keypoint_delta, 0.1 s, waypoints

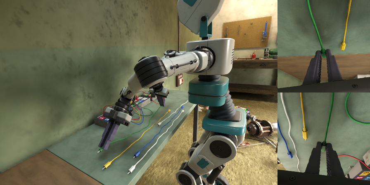R 153 396 1064, 23 85 48, -81 -11 58, 13. L -183 394 578, -44 75 -50, 82 11 -56, 13. Base. Camera 450, -2 27 96, 100 7 0

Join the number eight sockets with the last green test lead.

R521487522462503511484501496 L527484533480510531501507515 B500500500
